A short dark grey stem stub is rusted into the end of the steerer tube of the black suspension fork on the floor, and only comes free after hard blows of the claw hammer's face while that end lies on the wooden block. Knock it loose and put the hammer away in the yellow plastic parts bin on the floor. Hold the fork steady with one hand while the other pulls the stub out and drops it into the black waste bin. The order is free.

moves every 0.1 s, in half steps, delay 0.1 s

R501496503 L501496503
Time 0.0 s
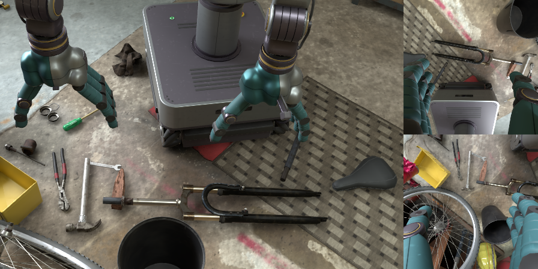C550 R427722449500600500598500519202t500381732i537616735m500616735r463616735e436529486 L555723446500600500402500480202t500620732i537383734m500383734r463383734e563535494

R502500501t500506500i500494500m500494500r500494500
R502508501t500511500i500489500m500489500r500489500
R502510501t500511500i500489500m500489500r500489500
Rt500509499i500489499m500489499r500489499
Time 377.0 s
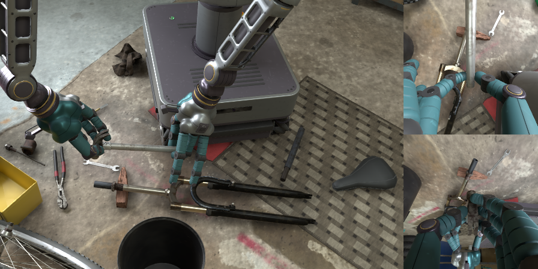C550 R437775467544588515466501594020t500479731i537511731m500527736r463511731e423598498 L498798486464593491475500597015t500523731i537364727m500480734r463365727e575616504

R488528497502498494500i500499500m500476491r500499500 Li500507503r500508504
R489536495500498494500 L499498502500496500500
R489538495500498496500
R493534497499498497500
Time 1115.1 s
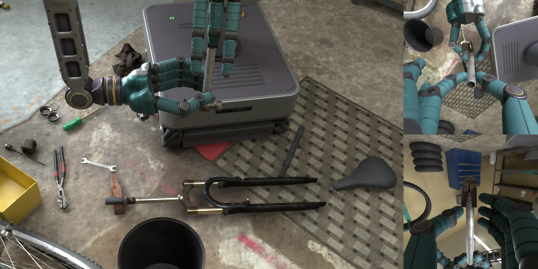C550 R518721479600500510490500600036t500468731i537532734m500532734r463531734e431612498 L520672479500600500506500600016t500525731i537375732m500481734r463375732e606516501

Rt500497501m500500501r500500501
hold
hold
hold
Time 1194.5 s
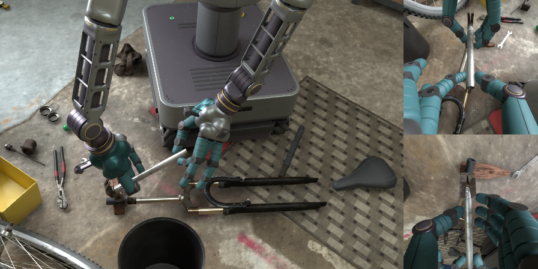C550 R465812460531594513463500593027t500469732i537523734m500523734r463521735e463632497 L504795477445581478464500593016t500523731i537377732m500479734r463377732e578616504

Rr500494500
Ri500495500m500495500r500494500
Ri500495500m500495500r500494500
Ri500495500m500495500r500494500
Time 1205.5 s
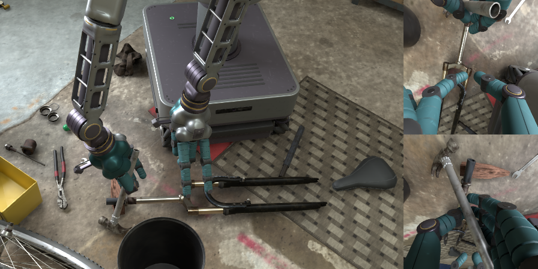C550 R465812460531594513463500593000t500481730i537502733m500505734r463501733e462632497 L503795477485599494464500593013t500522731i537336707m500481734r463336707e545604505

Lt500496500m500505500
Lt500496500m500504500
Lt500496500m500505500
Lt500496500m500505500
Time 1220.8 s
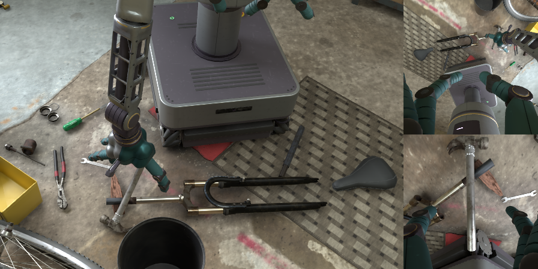C550 R469814468507599512413500550183t500394732i537664707m500605735r463665706e478621487 L532648478500600500400500506044t500538732i537336707m500466734r463336706e586475527

Rt500505500m500489500
Rt500506500m500489500
Rt500507500m500489500
Rt500508500m500488500
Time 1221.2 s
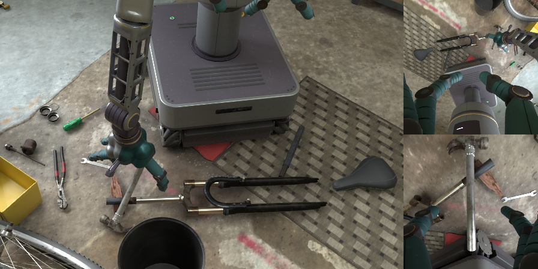C550 R469814468507599512413500550164t500400732i537664707m500592735r463665706e478621487 L532648478500600500400500506044t500538732i537336707m500466734r463336706e586475527

Rt500508499m500488500
Rt500508499m500488500
Rt500508499m500488500
Rt500508500m500488500
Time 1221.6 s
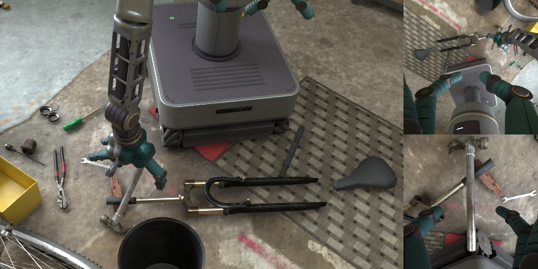C550 R469814468507599512413500550140t500409732i537664707m500578735r463665706e478621487 L532648478500600500400500506044t500538732i537336707m500466734r463336706e586475527

Rt500509500m500488500
Rt500510500m500488500
Rt500510500m500488500
Rt500510500m500488500
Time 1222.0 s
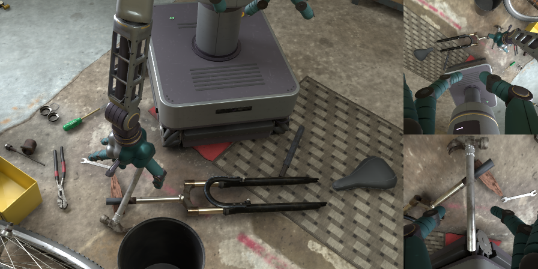C550 R469814468507599512413500550117t500419732i537664707m500564735r463665706e478621487 L532648478500600500400500506044t500538732i537336707m500466734r463336706e586475527

Rt500510500m500488500
Rt500510500m500488500
Rt500512500m500488500
Rt500512500m500488500
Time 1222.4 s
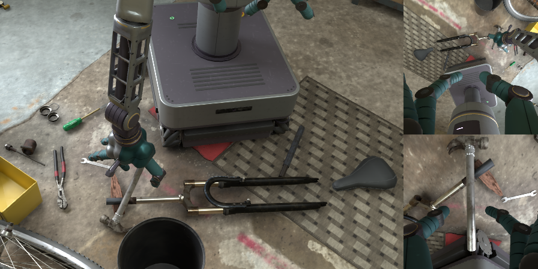C550 R469814468507599512413500550091t500430732i537664707m500550735r463665706e478621487 L532648478500600500400500506044t500538732i537336707m500466734r463336706e586475527

Rt500512500m500488500
Rt500512500m500495500
Rt500512500m500495500
Rt500512500m500497500
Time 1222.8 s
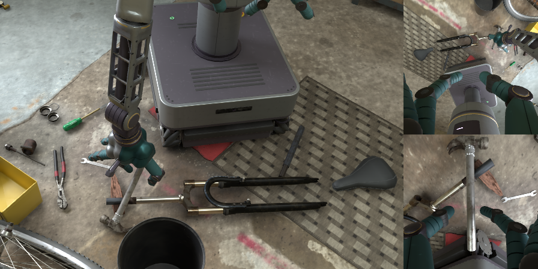C550 R469814468507599512413500550065t500443732i537664707m500536735r463665706e478621487 L532648478500600500400500506044t500538732i537336707m500466734r463336706e586475527

Rt500512500
Rt500512500m500498500
Rt500502500
Rt500504499i500497503m500491498r500498502
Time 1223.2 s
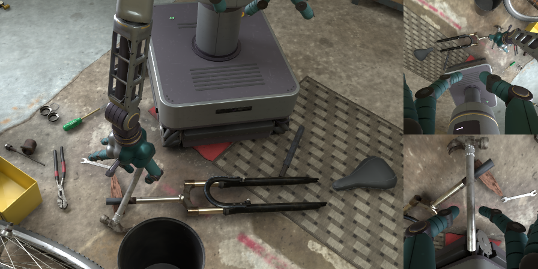C550 R469814468507599512413500550048t500457732i537664707m500533735r463665706e478621487 L532648478500600500400500506044t500538732i537336707m500466734r463336706e586475527

Rt500503500i500501500m500499500r500499500
Rt500505500m500501500
Rt500504500r500501499
Rt500501500m500499500
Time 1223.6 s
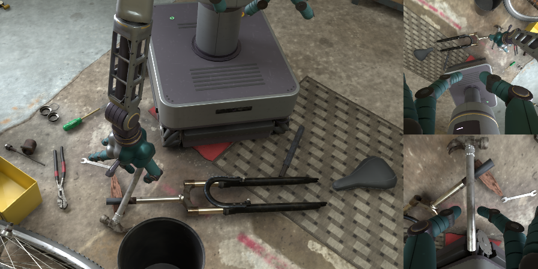C550 R469814468507599512413500550041t500461732i537664707m500530734r463662708e478621487 L532648478500600500400500506044t500538732i537336707m500466734r463336706e586475527

Rt500505498i500497503m500490497r500494505
Rt500502500i500501499m500501500r500499500
Rr500501499
hold
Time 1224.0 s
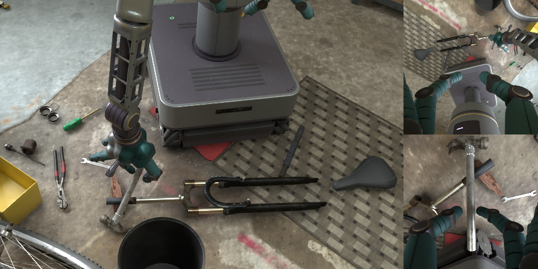C550 R469814468507599512413500550033t500465731i537662709m500526733r463660710e478621487 L532648478500600500400500506044t500538732i537336707m500466734r463336706e586475527

Rt500501501i500501499m500498501
R499496502t500504500
hold
Rt500505500m500495500
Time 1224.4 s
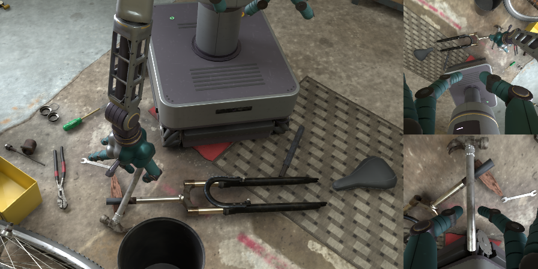C550 R469814468507599512413500550036t500465732i537664707m500530735r463664706e478621487 L532648478500600500400500506044t500538732i537336707m500466734r463336706e586475527

R499496502t500505500m500495500
Rm500495500
Rt500505500m500495500
Rt500504500m500495500
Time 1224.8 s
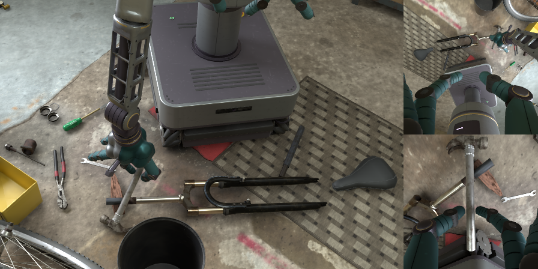C550 R468814469507599512413500550025t500471732i537664707m500524735r463664706e477621487 L532648478500600500400500506044t500538732i537336707m500466734r463336706e586475527

Rt500504500m500495500
Rt500501500m500499500
Rt500507497i500496503m500488495r500495504
Rt500514494i500491507m500478490r500490508
Rt500518492i500490508m500471486r500490508
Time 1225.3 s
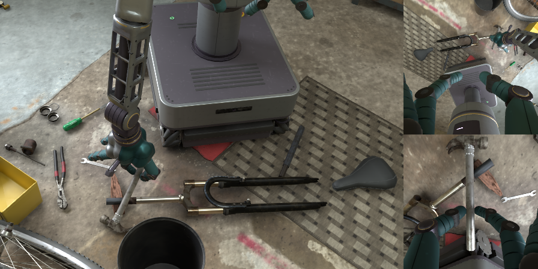C550 R468814468507599512413500550019t500474732i537663707m500521735r463663707e477621487 L532648478500600500400500506044t500538732i537336707m500466734r463336706e586475527

Ri500490508m500472487r500490508
Rt500517494i500490507r500490507
Rt500516494i500490507m500474489r500490507
Rt500508497i500499501m500487495r500499501
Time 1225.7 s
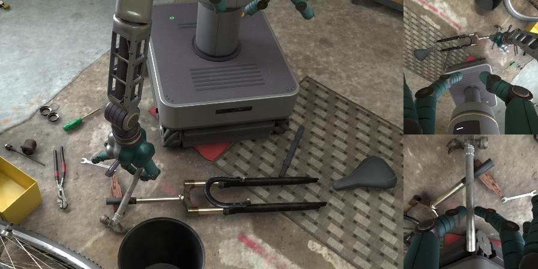C550 R468814468507599512413500550016t500475731i537651717m500519734r463651717e477621487 L532648478500600500400500506044t500538732i537336707m500466734r463336706e586475527

Rt500499500i500506496m500499500r500507495
Rm500501500
Rt500498500m500501500
R500496500m500502499
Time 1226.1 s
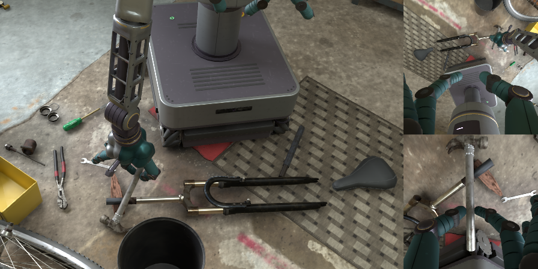C550 R468814469507599512413500550019t500474731i537652717m500521735r463652716e477621487 L532648478500600500400500506044t500538732i537336707m500466734r463336706e586475527

Rt500498499i500501499
hold
Rt500499500m500501500
Ri500504497m500503501r500503498
R500494500t500497501i500511491m500502501r500510492
R500492500t500502501i500510492m500497501
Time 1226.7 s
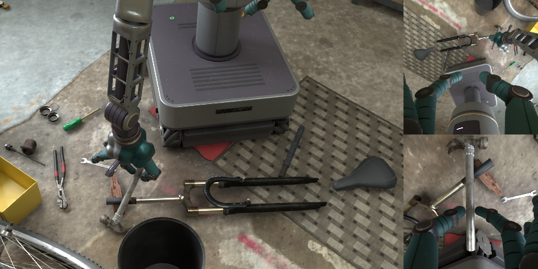C550 R468814468507599512413500550024t500471731i537654715m500523734r463655714e477621487 L532648478500600500400500506044t500538732i537336707m500466734r463336706e586475527

hold
R500496500m500495500
Rt500504501m500494500
Rt500501500m500498499
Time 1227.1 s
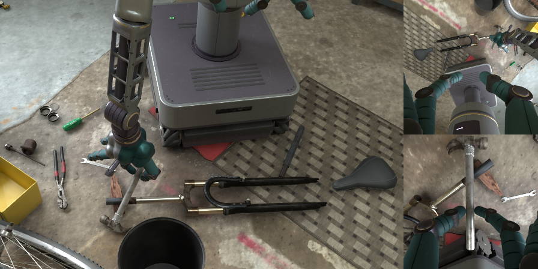C550 R468813468507599512413500550021t500472732i537664706m500521735r463664707e477620486 L532648478500600500400500506044t500538732i537336707m500466734r463336706e586475527

Rt500507497i500495504m500488495r500495504
Rt500514494i500490508m500478490r500490508
Rt500519492i500490508m500472487r500490508
Ri500490508r500490508
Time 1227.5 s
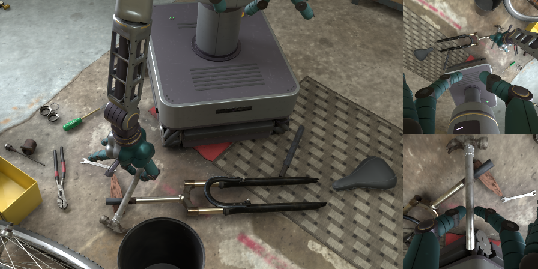C550 R468814468507599512413500550017t500474732i537660710m500519734r463660710e477621487 L532648478500600500400500506044t500538732i537336707m500466734r463336706e586475527

Rt500518493i500490507m500472488r500490507
Ri500490507r500489507
Ri500489507r500489507
Ri500489507r500489507
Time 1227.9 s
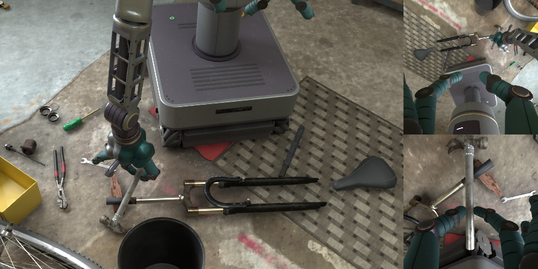C550 R468814468507599512413500550016t500474731i537647719m500518734r463647720e477621487 L532648478500600500400500506044t500538732i537336707m500466734r463336706e586475527

Rt500513495i500494504m500481492r500494504
Rt500504499i500503498m500494498r500503498
Rt500499500i500508495m500501500r500507495
Rt500498500m500501500
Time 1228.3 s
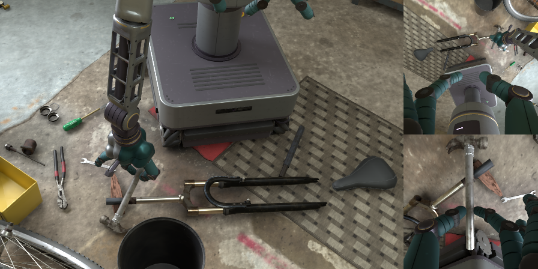C550 R468814468507599512413500550016t500474731i537639725m500519734r463638725e477621487 L532648478500600500400500506044t500538732i537336707m500466734r463336706e586475527

Rt500498500m500501500
Rt500498499i500501499m500502499
Rt500497499m500503499
hold
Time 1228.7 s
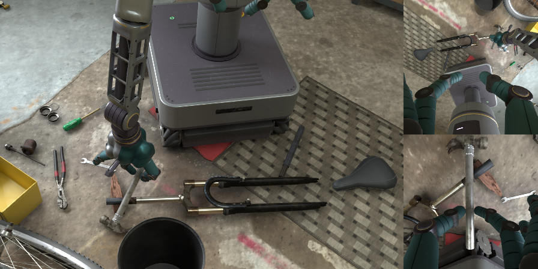C550 R468814468507599512413500550022t500471731i537646720m500521734r463645721e477621486 L532648478500600500400500506044t500538732i537336707m500466734r463336706e586475527

Rt500499500i500507495m500504500r500507496
Rt500501501i500512491m500504501r500511493
Ri500513490r500515490
Ri500511492r500512491
